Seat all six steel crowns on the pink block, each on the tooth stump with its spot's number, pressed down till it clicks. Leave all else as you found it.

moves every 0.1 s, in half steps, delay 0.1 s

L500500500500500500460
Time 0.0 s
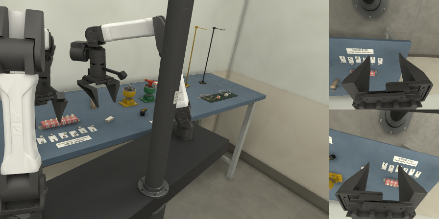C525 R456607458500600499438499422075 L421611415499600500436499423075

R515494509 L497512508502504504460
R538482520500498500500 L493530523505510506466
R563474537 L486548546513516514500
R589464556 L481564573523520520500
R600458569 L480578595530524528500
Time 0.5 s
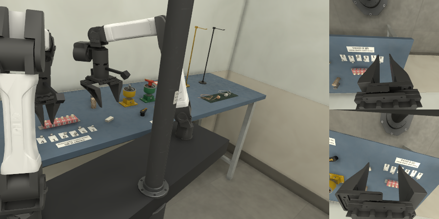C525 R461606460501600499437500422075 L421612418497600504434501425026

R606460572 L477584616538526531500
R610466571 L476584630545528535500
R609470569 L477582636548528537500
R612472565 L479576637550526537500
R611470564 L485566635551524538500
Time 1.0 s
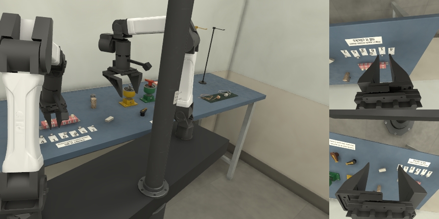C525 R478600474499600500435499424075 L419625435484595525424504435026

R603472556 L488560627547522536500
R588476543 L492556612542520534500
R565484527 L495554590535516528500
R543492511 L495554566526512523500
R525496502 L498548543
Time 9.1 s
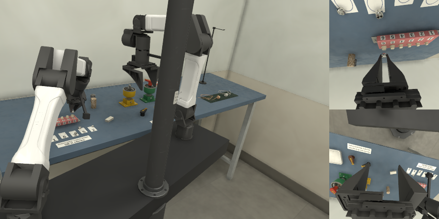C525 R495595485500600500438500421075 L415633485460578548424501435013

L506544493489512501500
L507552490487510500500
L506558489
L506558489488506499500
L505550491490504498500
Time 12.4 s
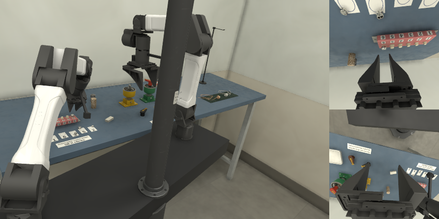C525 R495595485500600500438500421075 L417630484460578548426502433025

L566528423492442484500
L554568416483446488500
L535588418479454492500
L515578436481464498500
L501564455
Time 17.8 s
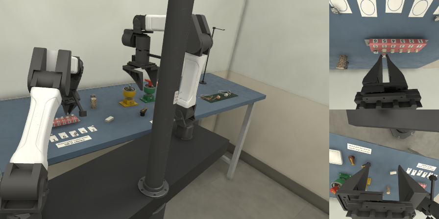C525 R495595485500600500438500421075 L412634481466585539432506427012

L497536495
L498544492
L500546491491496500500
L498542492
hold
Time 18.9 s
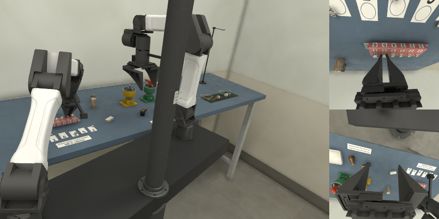C525 R495595485500600500438500421075 L412638480466586537434506426012

L527628400449502486500
L529632396448502487500
hold
L527630397
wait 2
L520598425462502489500
L515568451475502494500
L510534478488502497500
L505504497497500499510
L503498501500500500506
hold
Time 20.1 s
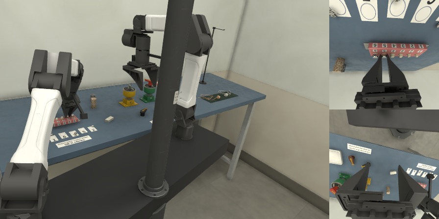C525 R495595485500600500438500421075 L412638480466586537433506426021

hold
L502496504
L502468508507500501500
L500440515512502501500
L494420516516506501500
L488408512519514502506
L483408501516524501500
L476424487512536501500
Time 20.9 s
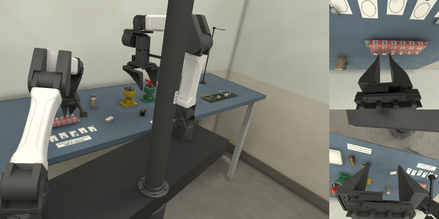C525 R495595485500600500438500421075 L411634480466585540432507427024

L466450469507546501500
L459472455502554504500
L462484445500560504500
L466482450503564505500
L472472453510568507500
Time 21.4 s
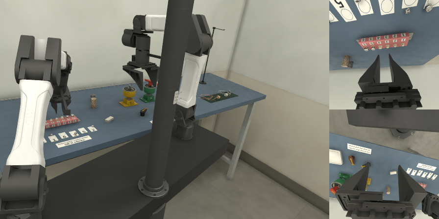C525 R495595485500600500438500422075 L406630472476586545417507444024

L474466457515568509500
L476462458518570511500
L476464458521570512500
L480474456522570514500
L484486455522568514500
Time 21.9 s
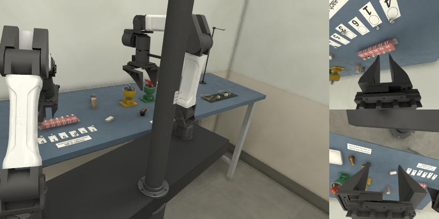C525 R495595485500600500438500422075 L401629460491585552403505476024

L490502454519564513500
L496520458516558510500
L500544462509548505500
L505560467504540500500
L505554478502528499500
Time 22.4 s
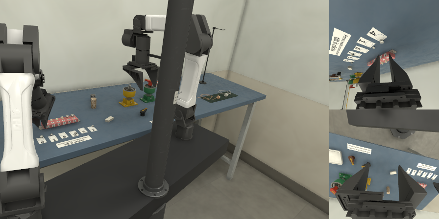C525 R495595485500600500438500422075 L400635449505583555400502506024

L504544489501518497500
hold
hold
hold
L501520497499504498500
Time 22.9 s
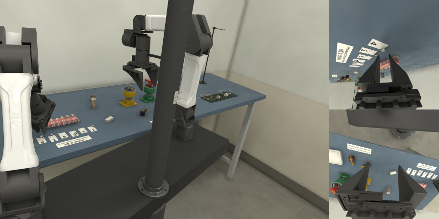C525 R495595485500600500438500422075 L400639447510583555401502514024

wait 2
L498526492496500500500
L497532488492498502500
L496536486489496501500
L498540486
L498538486489498501500
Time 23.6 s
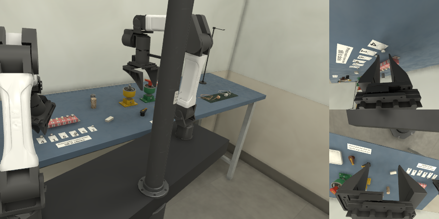C525 R495595485500600500438500422075 L400640447510583554401502515024

L499534487491498500500
L499528489493498499500
hold
hold
L498520492495498498485
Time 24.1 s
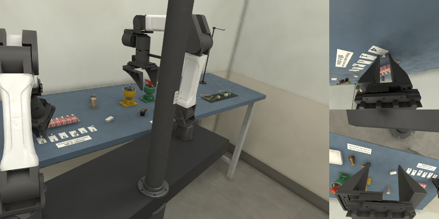C525 R495595485500600500438500422075 L400643446509585552401502514024

hold
hold
L497520493496498500497
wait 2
L494482507502498504500
L495444522510494507500
L492418539512488508500
L490400555513478509500
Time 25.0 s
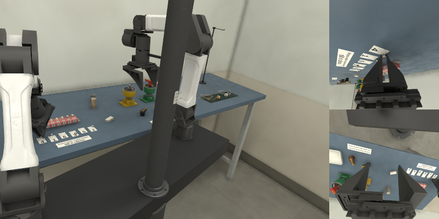C525 R495595485500600500438500422075 L401643446510585552401503514011

L491408572510466507500
L500434577503458503500
L509464566495450498500
L513496553486446493500
L516524543481442491500
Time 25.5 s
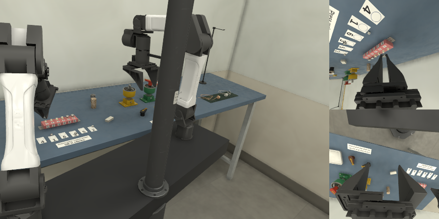C525 R495595485500600500438500422075 L400628460498580559400499497011

L519536537478440490500
L522534534481440491500
L522524538486440493500
L524516542491440495500
L524516542492440497500
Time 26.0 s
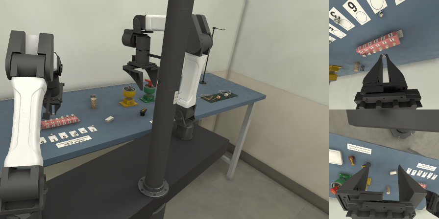C525 R495595485500600500438500422075 L403630470485584552405503468011

L523518536495442498500
L521522528495448498500
L518534511490456498500
L512542503488464499500
L506546495
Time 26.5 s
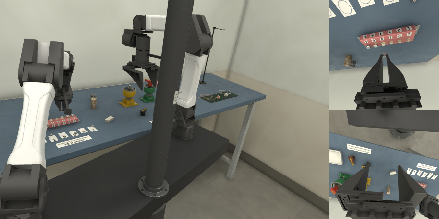C525 R495595485500600500438500422075 L407630478473584547417504444011

L504546489488482499500
hold
hold
hold
hold
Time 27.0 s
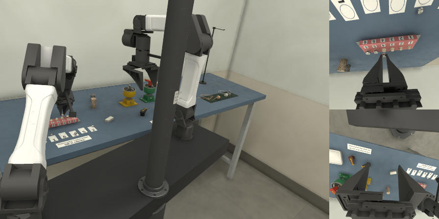C525 R495595485500600500438500422075 L408634477470586541422503437011

hold
L499522498498490501500
L496530495497486499500
L497536493496484500500
L498544492
L499550489491490500500
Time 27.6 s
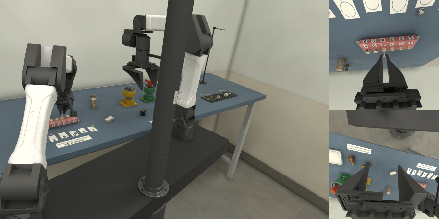C525 R495595485500600500438500422075 L408634477469586541424504435011

L501554488490494498500
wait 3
L501500502500498500500
L501464511508500503500
L501452513510500502500
L500448513512500503500
L500448513
hold
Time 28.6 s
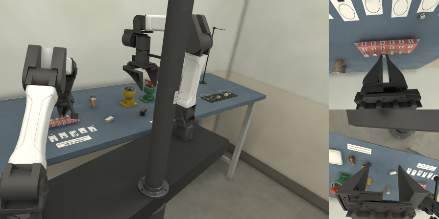C525 R495595485500600500438500422075 L407636477468586539426503433011

L499454512510500502500
hold
L500466509
hold
L502472508
L506498504502502499500
L510524498496502495500
L511536495495502494500
L510542493493502494500
L509550491491502495500
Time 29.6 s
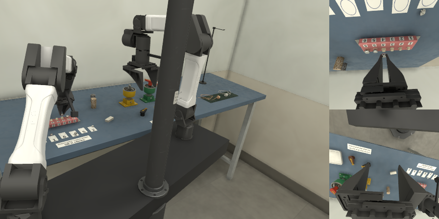C525 R495595485500600500438500422075 L407634477468586541426504433011

L508554490
L507552490491502495500
hold
hold
hold
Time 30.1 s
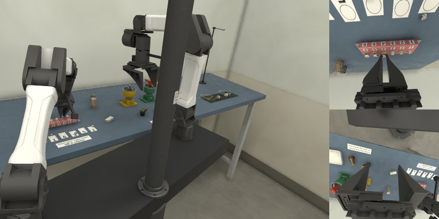C525 R495595485500600500438500422075 L408637477469587539426504433011

L516568464479502492500
L523602435466502489500
L530632403451502485500
L537650375439502482500
L539654370
L539654370439502482500
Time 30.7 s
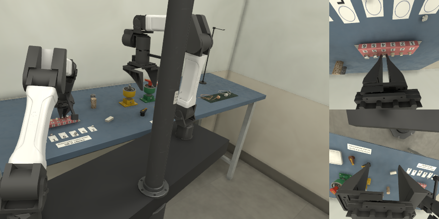C525 R495595485500600500438500422075 L408638477469587538426503433011

L538652372439502482500
hold
L536650373
hold
L536646378441502483500
L531628395449502486500
L524604418459502488500
L519580441470502492500
L513554461480502494500
L508528479489500496500
L503506497497500499506
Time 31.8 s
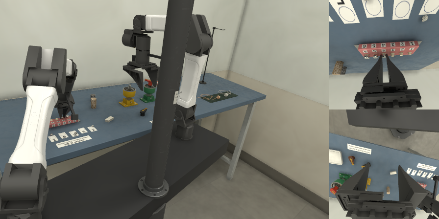C525 R495595485500600499438500422075 L408638477469587538426503433011

L502500499500500500500
L501496502
L499476507505500502500
L499454512510500502500
L500446513512500501500
L500442513
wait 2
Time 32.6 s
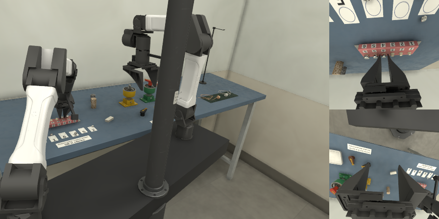C525 R495595485500600499438500422075 L408637477469587539426504433017

L499454512510500502500
hold
hold
L499452512510500502500
L497448512
L497446512512500503500
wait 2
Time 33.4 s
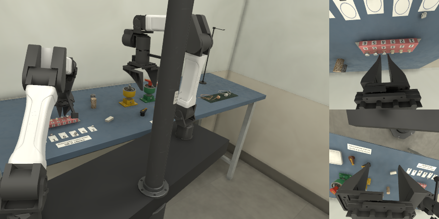C525 R495595485500600499438500422075 L407635477469586540426504433017

L499456512510500502500
hold
L499470507
L499468507
L506456508510502502500
L517446508512504503506
L541448492514506502500
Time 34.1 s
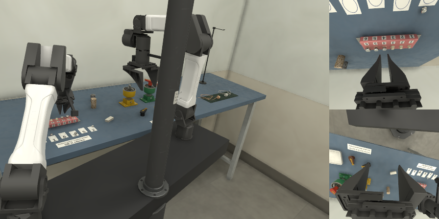C525 R495595485500600499438500422075 L407632478468585542426505433017

L570460470512508503500
L596484445510512502500
L608508433507514501500
L593522435504512500500
L569526449504508500500
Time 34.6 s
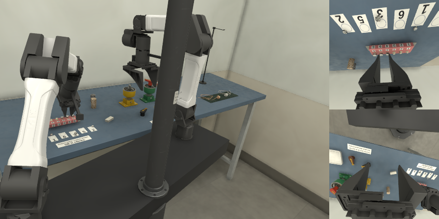C525 R495595485500600499438500422075 L419632469471585543422505438023

L536536468503502501500
L517540484500498500500
L504528498501496502500
hold
hold
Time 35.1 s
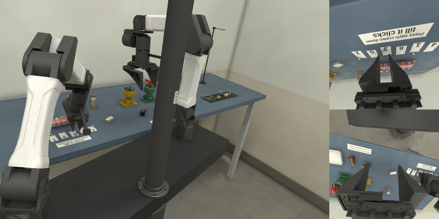C525 R495595485500600499438500422075 L428640459474588541419503441023

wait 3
L496524495496496502500
L494530492495494503500
L494536492
L496538491492494502500
L496538491
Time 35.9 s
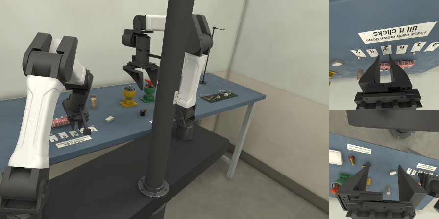C525 R495595485500600499438500422075 L428641460473587541420503440023

L498534492
L497526495
L497520495496496502500
hold
hold
L498520496496498502485
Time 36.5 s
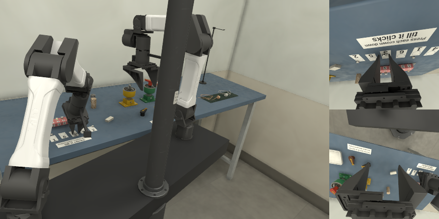C525 R495595485500600499438500422075 L428643459473588539421502439023

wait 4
L498520496496498502497
hold
hold
L492478510504500500500
L484444527511502499500
L456438549511504499500
L424438570508504498500
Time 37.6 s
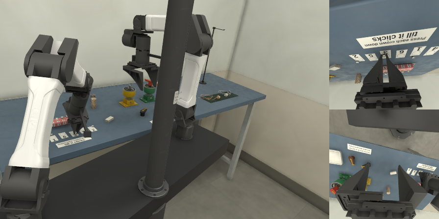C525 R495595485500600499438500422075 L427643459473588539421502439010

L387436585509504500500
L369456578
L382504536488506499500
L415542502476508496500
L458560480
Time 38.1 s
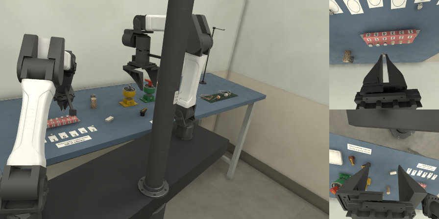C525 R495595485500600499438500422075 L406628477470582549422508438010

L489562472475510494500
hold
hold
hold
hold
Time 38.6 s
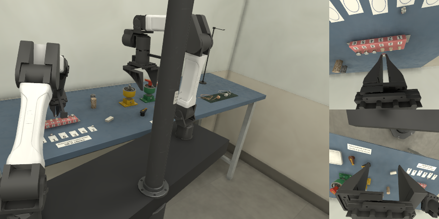C525 R495595485500600499438500422075 L403634474473587541420504440010

hold
L511522499496504495500
L513530500497504493500
L514536498494504492500
L514542496
L511546495493502494500
L511546495493502494500
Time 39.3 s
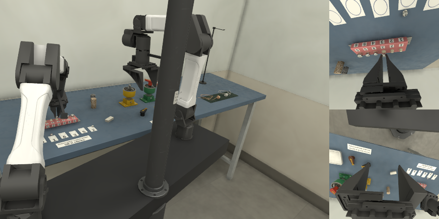C525 R495595485500600499438500422075 L404636473475588541420505441010

L508540494
L508536494
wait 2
L516562464479502492500
L524592436466502489500
L531620404451502485500
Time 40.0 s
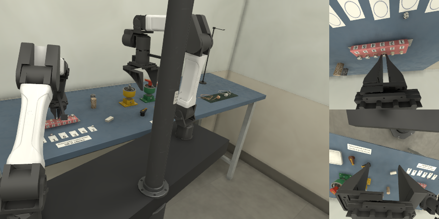C525 R495595485500600499438500422075 L404637474475588541420505441010

L539640379441502483500
L541644373439502482500
L541644373
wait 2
L533620399451502485500
L526596422461502487500
L518572443472502491500
L514548463480500494500
L508524483490500498500
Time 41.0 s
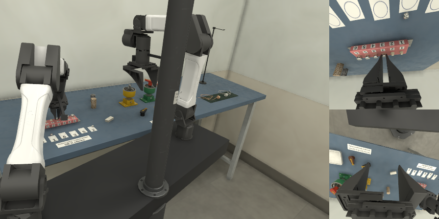C525 R495595485500600499438500422075 L404638473475588540420504441010

L504502498498500501506
L503498501500500500500
L501498502
hold
hold
L503500501
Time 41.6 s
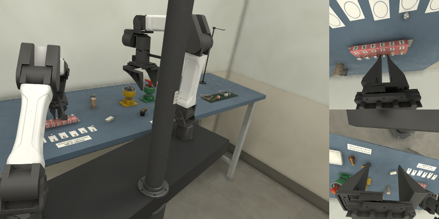C525 R495595485500600499438500422075 L403637474475588540420504441016

L503494501500500500500
L501468506505500502500
L500440515512500503500
L513420523518500505500
L532406531520502506506
L566408538522504505500
L599430538518506505500
L627478532510508502500
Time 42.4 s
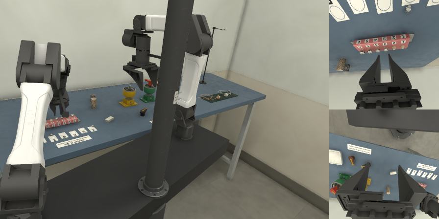C525 R495595485500600499438500422075 L405631476474586544419506442022

L638526518500508500500
L636558503494508501500
L626576492489506501500
L601582489487502501500
L573584486486500502500
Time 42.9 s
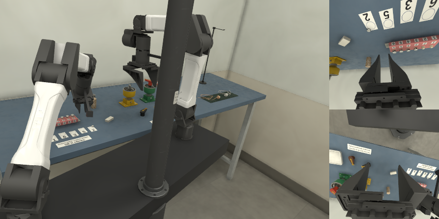C525 R495595485500600499438500422075 L431630480478584549414507449022

L541576483
L515560484
L499540489493494503500
L494530492
hold
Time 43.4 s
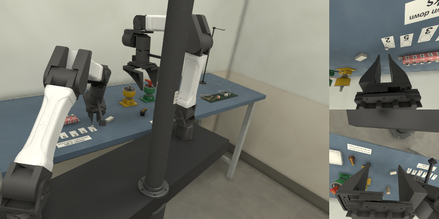C525 R495595485500600499438500422075 L441639478479587545413505451022

hold
L490534492493500508500
L486540489490504511500
L485546487488506512500
L487548486
L490542487490504507500
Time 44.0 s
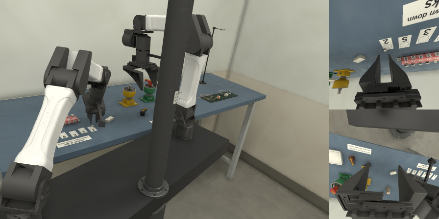C525 R495595485500600499438500422075 L440641478477587544413502451022

L491536491
hold
hold
hold
L495528494
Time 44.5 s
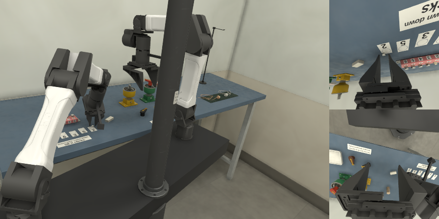C525 R495595485500600499438500422075 L439643477476587542412500452022

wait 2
L497530493495500503500
L498532492494500501500
hold
L499530494494500501486
hold
L499528494
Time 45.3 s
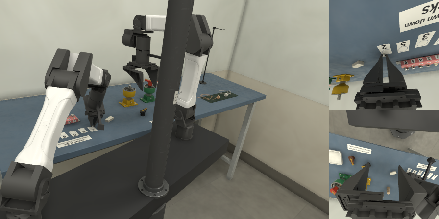C525 R495595485500600499438500422075 L439643477477588542412500452010

hold
L499528494494500501497
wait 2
L489482505504498500500
L476442515513496500500
L446416516515494500500
L410396511517492499500
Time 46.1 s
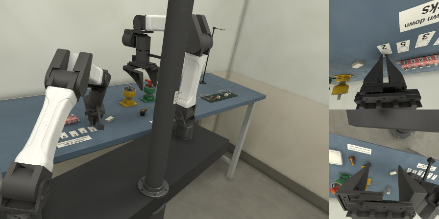C525 R495595485500600499438500422075 L439643477476587542413500452009

L371390502515488500500
L344400486512486501500
L335428468505484502500
L344464453498486501500
L377518442486490498500
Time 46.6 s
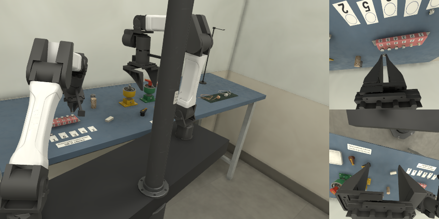C525 R495595485500600499438500422075 L414628478471583547418504442009

L413560441478494495500
L454568453479500492500
L484570465479502492500
L505566473
hold
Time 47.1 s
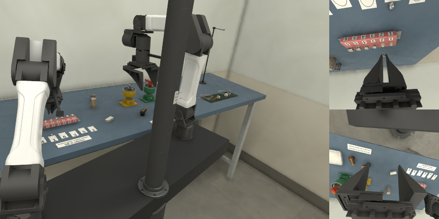C525 R495595485500600499438500422075 L398633471469586540422501437009

hold
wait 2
L507486510506504499500
L506460523515504500500
L505454526
L505454524
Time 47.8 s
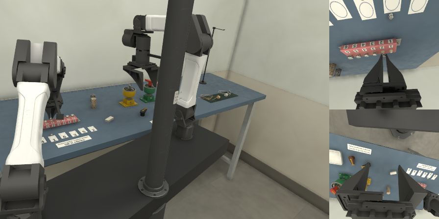C525 R495595485500600499438500422075 L399635470470588538422501438009

L503456521513502500500
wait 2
L500488509504496500500
L499514498500490500500
L498524496497490499500
L498528496
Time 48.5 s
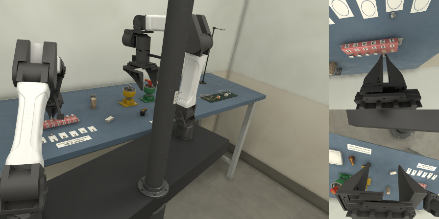C525 R495595485500600499438500422075 L399635470471587539422502437009

L499532494496492500500
L500538491493494499500
hold
hold
hold
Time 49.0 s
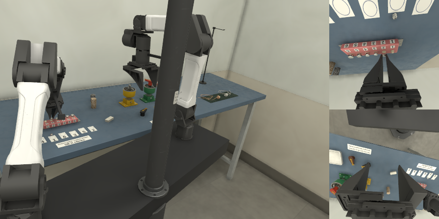C525 R495595485500600499438500422075 L399636470470588538424502435009

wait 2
L513560466480500496500
L524592436466500489500
L535622404453502484500
L544644376442502478500
L546646371439502477500
